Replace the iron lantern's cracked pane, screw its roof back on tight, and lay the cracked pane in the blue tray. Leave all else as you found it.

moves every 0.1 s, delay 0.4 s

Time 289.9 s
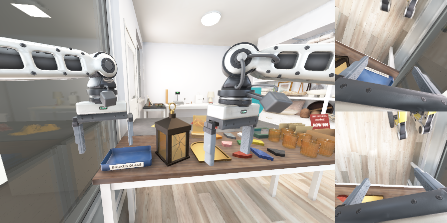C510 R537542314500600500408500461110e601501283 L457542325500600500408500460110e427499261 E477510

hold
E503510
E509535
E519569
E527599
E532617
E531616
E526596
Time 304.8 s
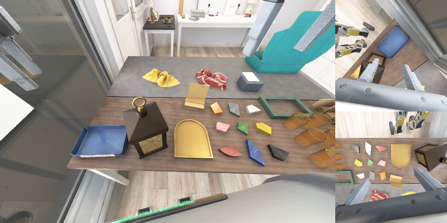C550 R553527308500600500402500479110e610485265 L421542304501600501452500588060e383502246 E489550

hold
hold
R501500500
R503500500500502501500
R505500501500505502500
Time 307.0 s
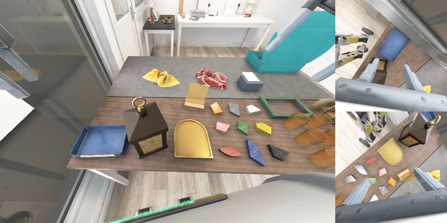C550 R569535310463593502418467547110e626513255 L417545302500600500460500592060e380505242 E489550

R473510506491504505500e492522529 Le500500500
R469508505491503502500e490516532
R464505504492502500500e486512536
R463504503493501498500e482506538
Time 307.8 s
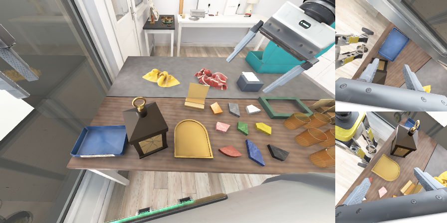C550 R551544314449585489434469568110e622535276 L417545302500600500460500592060e380505242 E489550

R474500497500502489500e479481524
R477500497501502489500e479480521
R481500497502503488500e479478518
R484500497503503488500e480475514
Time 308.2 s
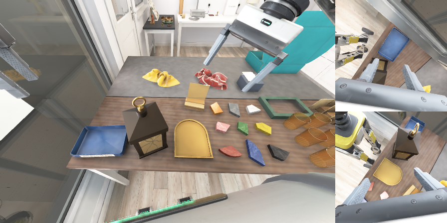C550 R535545314459589482432483571110e613533290 L417545302500600500460500592060e380505242 E489550

R487500498504504488500e482475511
R490500499505504489500e483476508
R493500499505504490500e485478505
R495500500504504491500e487480503
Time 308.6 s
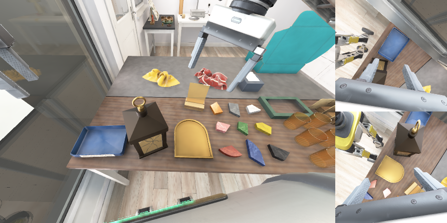C550 R526545312475596485433493573110e604524300 L417545302500600500460500592060e380505242 E489550

R496499501504504492500e487483503
R497499501504503494500e490485501
R498500500504502495500
R499500500503502497500
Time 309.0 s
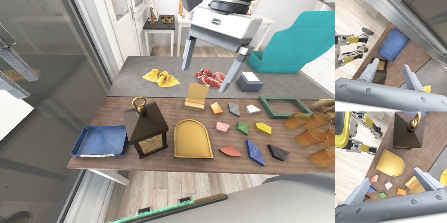C550 R522545312490599493436499577110e596513304 L417545302500600500460500592060e380505242 E489550

R500500500501502498500
R500500501500501499500
Re500497499
hold
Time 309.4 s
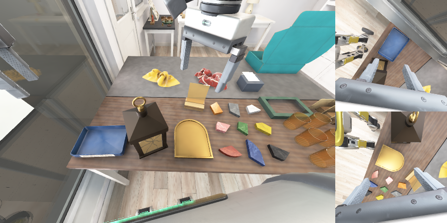C550 R521545312499600499440500580110e592507304 L417545302500600500460500592060e380505242 E489550

hold
R488503499500502500482
R475506500500504500460
R461510500500505500464
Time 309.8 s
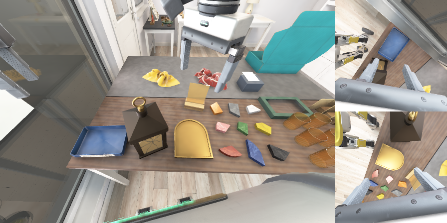C550 R521545312500600500441500581110e591506304 L417545302500600500460500592060e380505242 E489550

R452513500500507500462
R447516500500508500500e451494514
R446517500501508500500
R450518500501508501500
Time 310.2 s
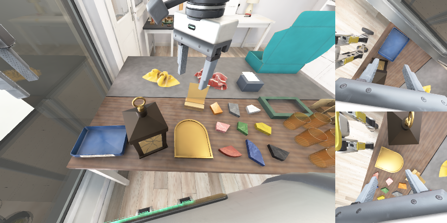C550 R514547312500600500444500583060e586505306 L417545302500600500460500592060e380505242 E489550

R458518499500507501500
R471517500500505501500
R483514500500503501500
R492508500
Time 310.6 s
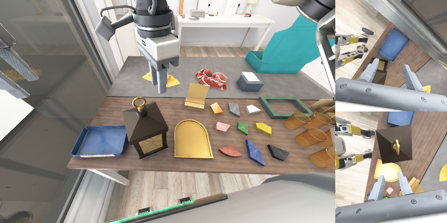C550 R492554312501600500453500589032e566503312 L417545302500600500460500592060e380505242 E489550

R498503500
hold
hold
R495507501
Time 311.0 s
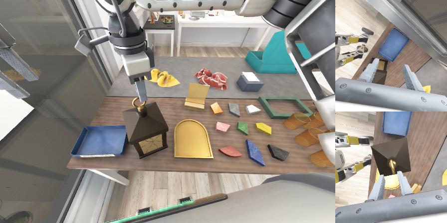C550 R480560312500600500460500591032e553506314 L417545302500600500460500592060e380505242 E489550

R491515502500501500500
R492521502
R497522501
R500519500
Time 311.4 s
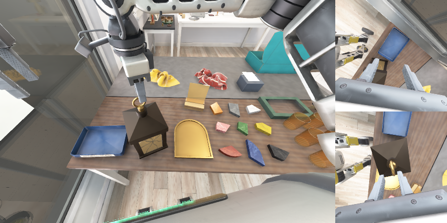C550 R480561312500600500460500591032e553506314 L417545302500600500460500592060e380505242 E489550

R500513500500500500468
R500506500
hold
hold
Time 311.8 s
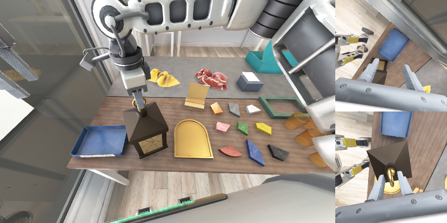C550 R478570312500600500460500592032e550510315 L417545302500600500460500592060e380505242 E489550

hold
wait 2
R501502500500475499500
R501502500500450499500
R501502501501440500500e499505501
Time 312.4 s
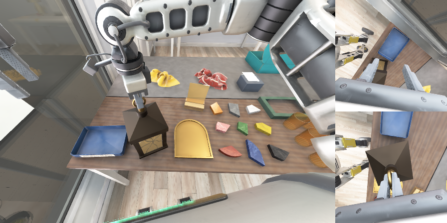C550 R477571312500600500460500592006e550511316 L417545302500600500460500592060e380505242 E489550

R501502501501439500500
R501502501501439500500
R501502501501439500500
R500502501501438500500
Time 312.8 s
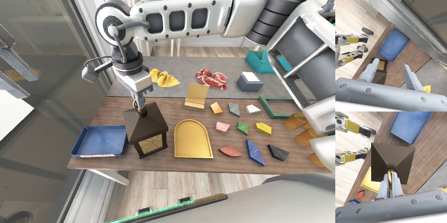C550 R477571312500600500431500573006e549513316 L417545302500600500460500592060e380505242 E489550

R500502501501446500540
R500502501501488500540
R500501500501533500537
R500499500500556500500e501490498
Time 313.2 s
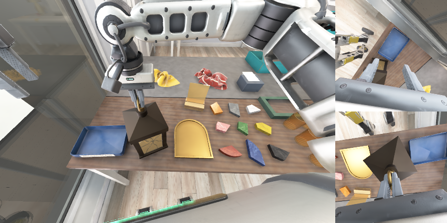C550 R477571312500600499402500481006e550516317 L417545302500600500460500592060e380505242 E489550

R500499499500561500500
R500499500500561500500
R500500500500561500500
R500500501500561500500
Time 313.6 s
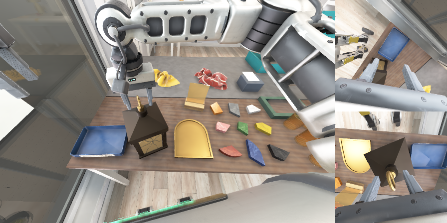C550 R477572312500600500404500473058e549517317 L417545302500600500460500592060e380505242 E489550

R500500500500561500500
R500500500500561500500e500488497
R500500500501561500500
R500500499501560500500
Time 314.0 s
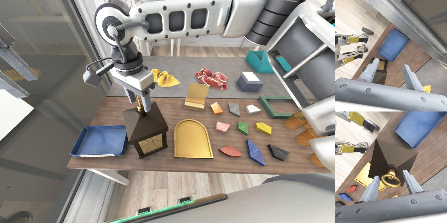C550 R477572312500600500426500567058e549513316 L417545302500600500460500592060e380505242 E489550

R500500499500560500472
R500500500500561500500
R500500501500553501460
R500500500500511500470
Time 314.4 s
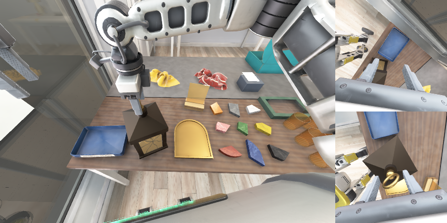C550 R477572312500600500495500600058e549509315 L417545302500600500460500592060e380505242 E489550

R501501500500466500500e501504501
R501501500500443500500
R501501500500438499500
R501501500500438499500
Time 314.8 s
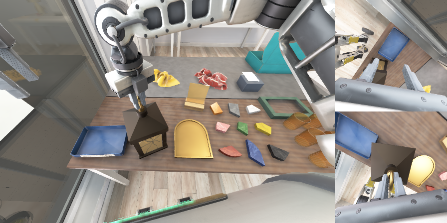C550 R477572312500600500574500568006e549505314 L417545302500600500460500592060e380505243 E489550

R501501500500439500500
R501501500500439500500
R501501500500438500500e499507502
R501501501500438500500
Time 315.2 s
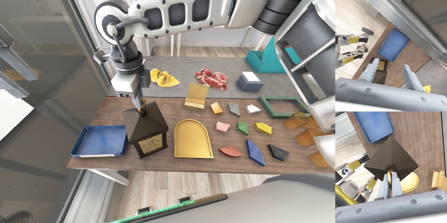C550 R477571312500600500515500599007e549508315 L417545302500600500460500592060e380505242 E489550

R501501501500439500500
R501501501500440500500
R501501501500439500500
R500501501501439500500
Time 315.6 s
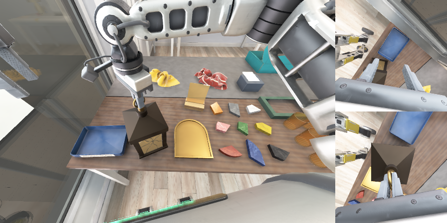C550 R477571312500600500423500564007e549512316 L417545302500600500460500592060e380505242 E489550

R500501501501447500540
R500501501501489500540e500499500
R500501500500534500540
R500500500500556500500 L500500500
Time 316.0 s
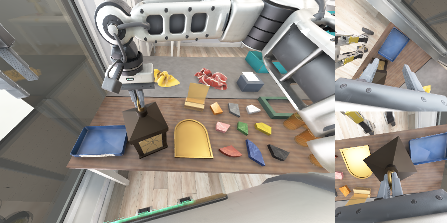C550 R477571312500600500402500480007e550516317 L417545302500600500460500592060e380505242 E489550

R500500500500561500500
R500500500500561500500
R500500500500561500500e500488497
R500500500500561500500
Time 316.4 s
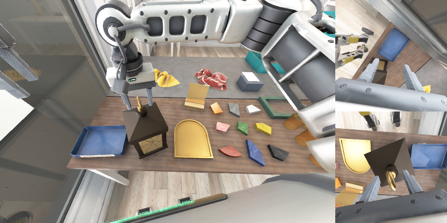C550 R477572312500600500401500483057e549517317 L417545302500600500460500592060e380505242 E489550

R500499500501561500500
R500500500500561500500
R500500500500561500500
R500500500500561500500
